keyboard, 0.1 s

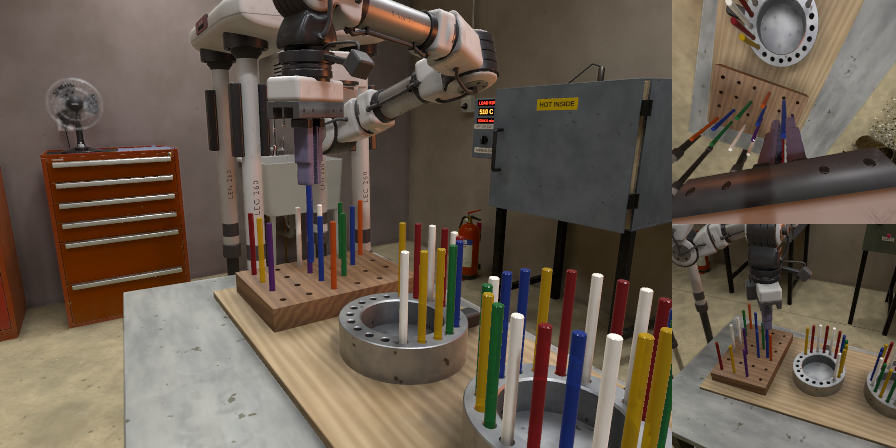R -36 75 591, -1 100 1, -48 0 -88, 7. Base. Camera 289, 0 23 97, 100 2 0

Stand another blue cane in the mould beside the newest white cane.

> d12 f1 s21 x7
